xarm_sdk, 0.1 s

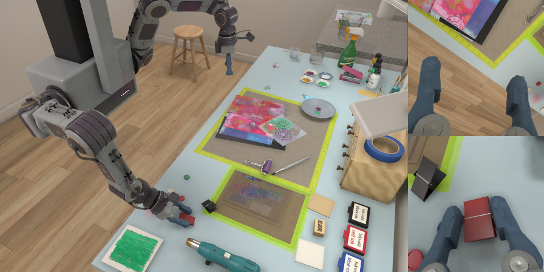R 447 -151 20, 73 28 -62, 35 -93 0, 30. L 370 323 293, 13 -4 -99, 43 -90 10, 72. Base. Camera 745 -607 832, -34 67 -66, 89 46 0
right.set_servo_cartesian([446.8, -150.6, 20.3, -179.7, -51.3, 20.6])
right.set_gripper_position(350)
left.set_servo_cartesian([370.1, 322.7, 293.3, 174.5, -5.6, 26.3])
left.set_gripper_position(850)
base.move(0.0, 0.0, 0.0)

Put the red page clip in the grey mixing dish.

right.set_servo_cartesian([449.1, -150.7, 39.3, -179.7, -51.3, 21.0])
right.set_gripper_position(12)
left.set_servo_cartesian([370.2, 322.6, 293.4, 174.5, -5.6, 26.3])
